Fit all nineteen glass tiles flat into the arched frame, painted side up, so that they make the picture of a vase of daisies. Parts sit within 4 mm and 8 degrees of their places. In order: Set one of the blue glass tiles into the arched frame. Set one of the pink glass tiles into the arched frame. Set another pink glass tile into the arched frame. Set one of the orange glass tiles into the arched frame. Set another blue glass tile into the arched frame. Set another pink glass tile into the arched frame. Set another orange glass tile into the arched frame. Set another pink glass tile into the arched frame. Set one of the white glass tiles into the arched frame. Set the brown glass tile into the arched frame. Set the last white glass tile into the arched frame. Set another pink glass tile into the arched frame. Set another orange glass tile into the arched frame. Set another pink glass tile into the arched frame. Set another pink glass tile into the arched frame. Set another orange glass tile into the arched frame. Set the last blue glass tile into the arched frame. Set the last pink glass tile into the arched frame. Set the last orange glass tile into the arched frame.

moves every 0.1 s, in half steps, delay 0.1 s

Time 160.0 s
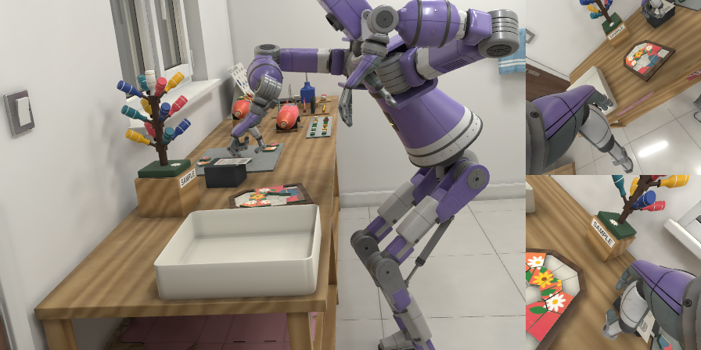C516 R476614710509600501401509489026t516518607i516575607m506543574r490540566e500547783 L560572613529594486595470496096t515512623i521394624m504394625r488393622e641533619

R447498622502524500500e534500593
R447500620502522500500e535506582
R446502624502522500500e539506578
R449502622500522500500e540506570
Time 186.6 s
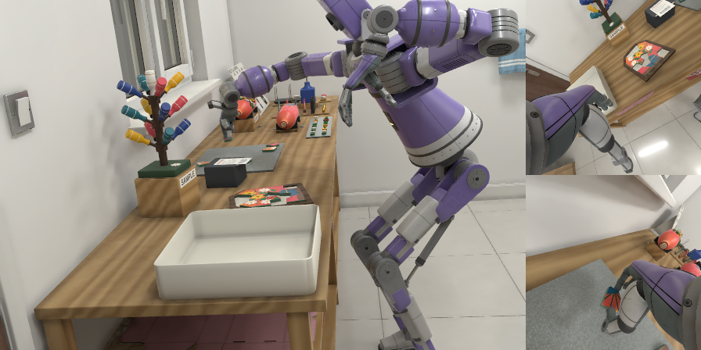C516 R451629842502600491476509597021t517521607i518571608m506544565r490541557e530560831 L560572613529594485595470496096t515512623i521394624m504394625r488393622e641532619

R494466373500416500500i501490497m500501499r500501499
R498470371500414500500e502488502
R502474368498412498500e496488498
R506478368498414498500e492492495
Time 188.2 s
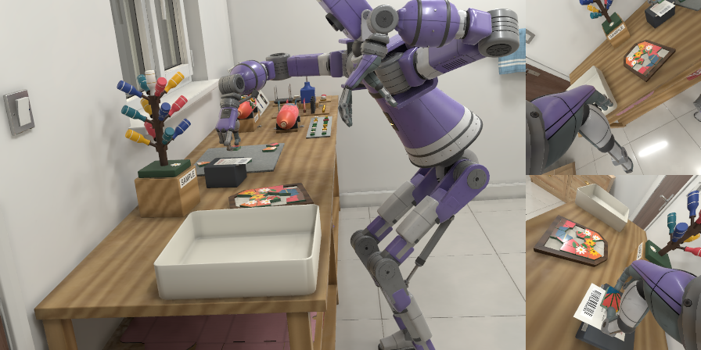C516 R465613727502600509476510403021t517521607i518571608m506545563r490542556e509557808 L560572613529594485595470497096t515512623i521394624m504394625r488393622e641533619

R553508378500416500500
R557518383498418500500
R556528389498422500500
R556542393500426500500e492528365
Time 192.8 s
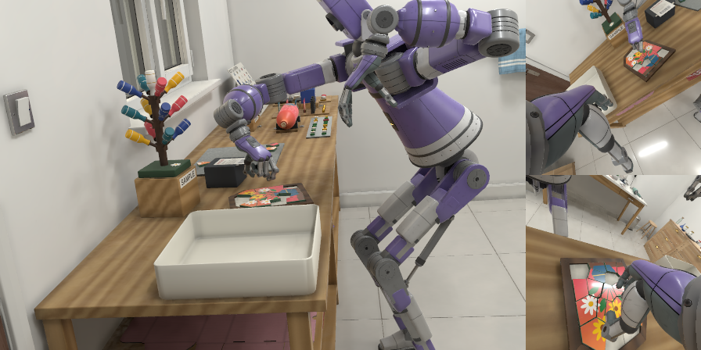C516 R483625679492599507573510433030t516516607i516578607m506543574r490540566e500569751 L560572613529594486595470496096t515512623i521394624m504394625r488393622e641533619

R411454590500586500500e491468618
R409462598500592500500e499466616
R412472600500594500500e510468609
R416480603500596500500e517470600
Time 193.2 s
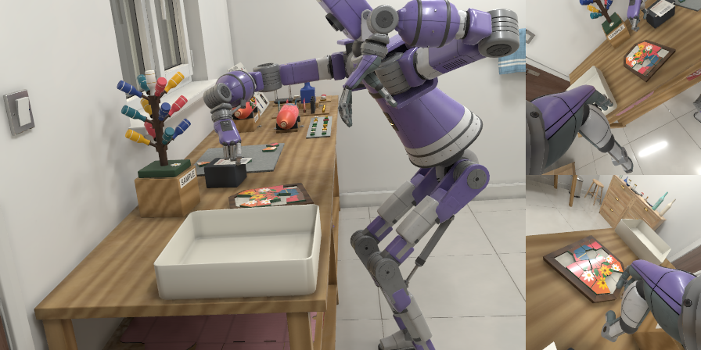C516 R464616699498600510518510402030t516516607i516578607m506543574r490540566e498562776 L560572613529594486595470496096t515512623i521394624m504394625r488393622e641533619

R420486607500598500500e522470590
R426492610500598500500e523470576
R436496609500596500500e524470564
R442500611500596500500
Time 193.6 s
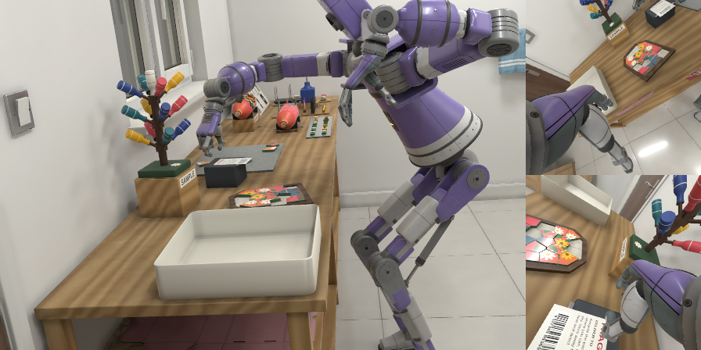C516 R448613722505600508448510415030t516516607i516578607m506543574r490540566e502556795 L560571613529594485595470497096t515512623i521394624m504394625r488393622e641533619

R445502613500598500500
R451504614500596500500
R457510621500598500500e515492530
R465516619500598500500e512496521
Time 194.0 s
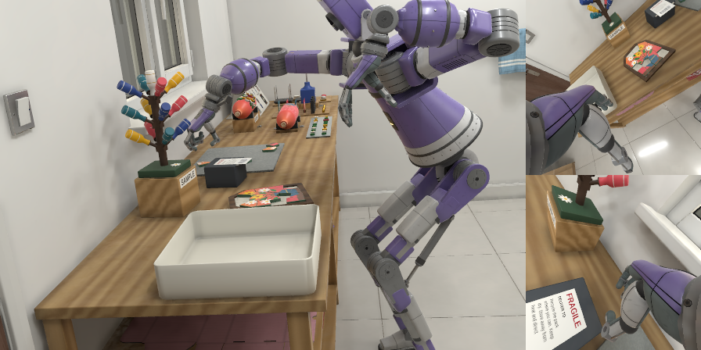C516 R437614747509600502405510470030t516516607i516578607m506543574r490540566e507552805 L560572613529594486595470496096t515512623i521394624m504394625r488393622e641532619

R471522622502598500500e505500511
R475530622502598500500e504504504
R482542627502600500500
R489550623502596500500
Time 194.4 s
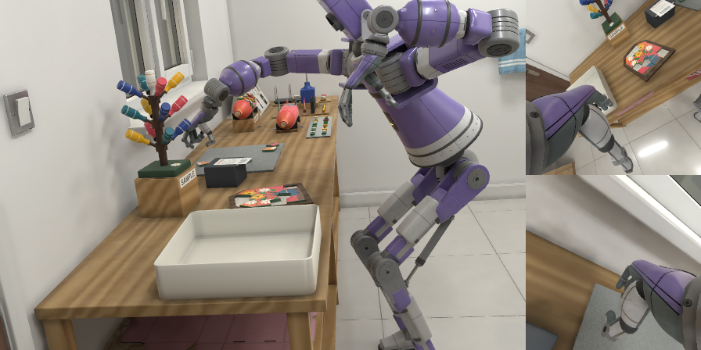C516 R431618770509600496406510532030t516516607i516578607m506543574r490540566e509552809 L560572613529594486595470496096t515512623i521394624m504394625r488393622e641533619

R496558606502582498500
R498556584500564498500
R501546554500542500500
R501538534502526500500e493516487
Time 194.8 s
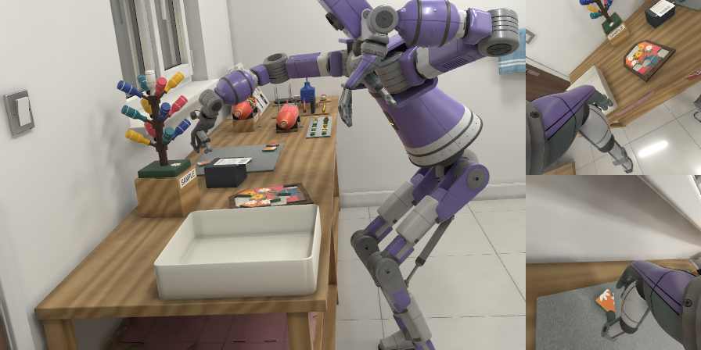C516 R430631794505599491444510582030t516516607i516578607m506543574r490540566e508558808 L560572613529594485595470496096t515512623i521394624m504394625r488393622e641532619

R501526514502512500500e491506487
R500520502e495508491
hold
hold
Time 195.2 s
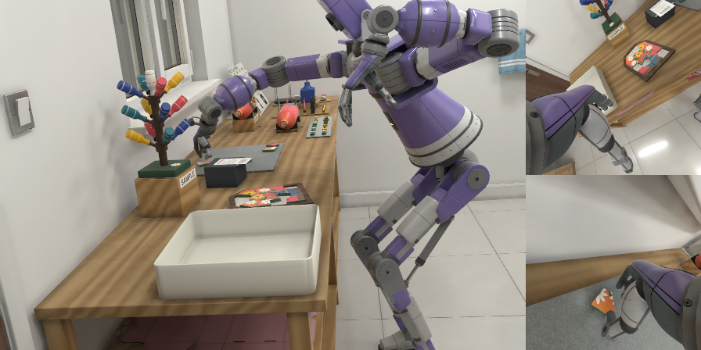C516 R430636797505600492451509587030t516516607i516578607m506543574r490540566e507561806 L560572613529594485595470496096t515512623i521394624m504394625r488393622e641533619

R500500500
hold
R500502500
R496510498
R493518493
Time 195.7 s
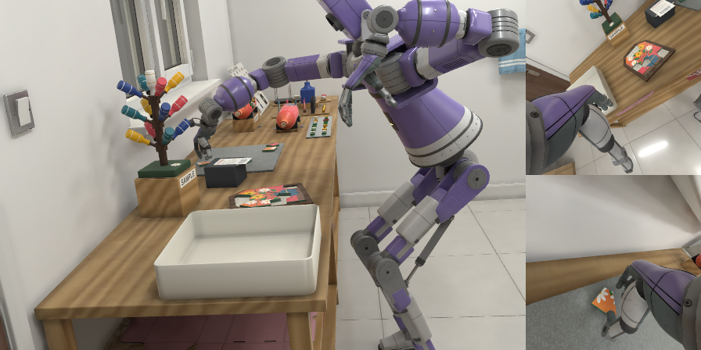C516 R430637797504600492451509586030t516516607i516578607m506543574r490540566e507561805 L560572613529594485595470496096t515512623i521394624m504394625r488393622e641533619

R493520493
R496518498
hold
hold
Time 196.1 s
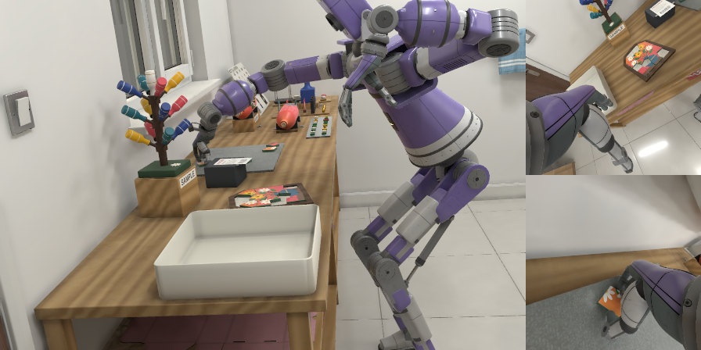C516 R429641796505600492451509586030t516516607i516578607m506543574r490540566e506564803 L560572613529594485595470496096t515512623i521394624m504394625r488393622e641533619

hold
Rt501505499i501495500
hold
Ri501495500
Rt500502500i500498500
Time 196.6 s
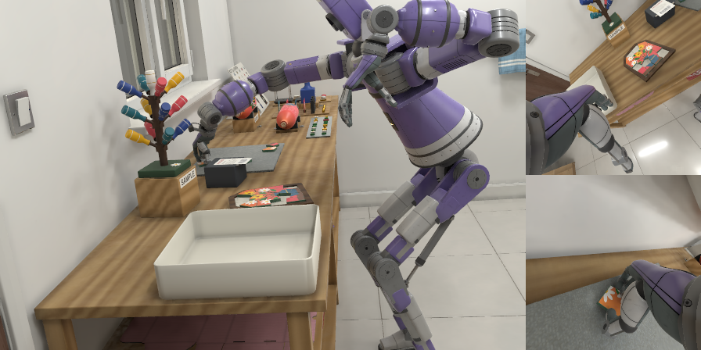C516 R429640796505600492451509586024t516519606i517574608m506543574r490540566e506564803 L560572613529594485595470496096t515512623i521394624m504394625r488393622e641533619

Ri500497499r500500499
Rt500506499i500494498m500500497r500500497
Rt500509498i501491497
Rm500500497r500500497
Rt501510497i502490497m500500497r500500497
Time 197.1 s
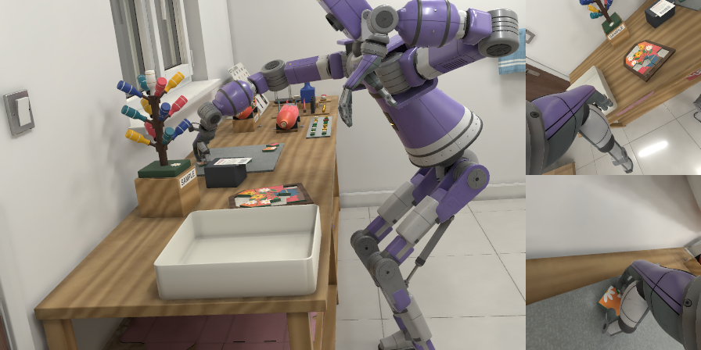C516 R429640796505600492451509586024t516519607i516574607m506543572r490540564e506564803 L560572613529594485595470496096t515512623i521394624m504394625r488393622e641533619

Rm500500497r500500497
R500494500m500500497r500500497
R500484500m500500497r500501497
R508478499500502500500
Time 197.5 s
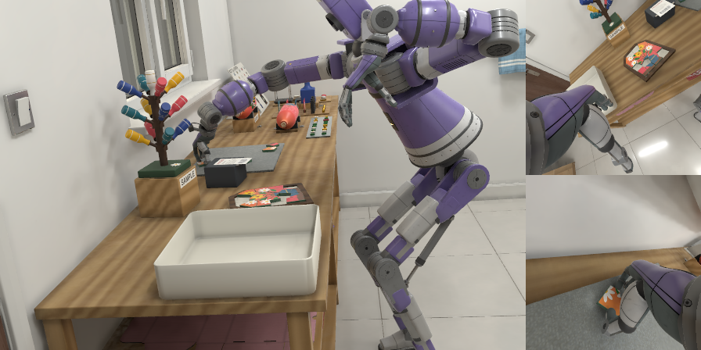C516 R429640796505600492451509586024t517520607i517574607m506543568r490540560e506564803 L560572613529594485595470496096t515512623i521394624m504394625r488393622e641533619

R522478498500506500500m500500497r500501498
R544480498500512500500
R571480496500518500500m500501498r500501498
R597484495498526498500e533476553
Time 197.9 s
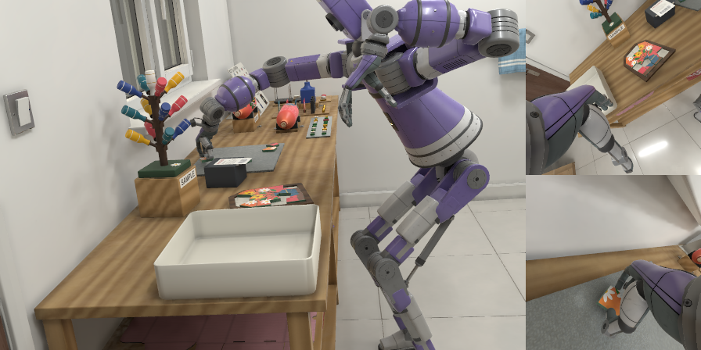C516 R434636796504600492455509589024t517520607i517574607m507543565r490541557e509561808 L560572613529594486595470496096t515512623i521394624m504394625r488393622e641533619

R619488495498532498500e543476558
R637494495500536498500m500501499r499501499
R639502493500536498500
R627510492500534498500
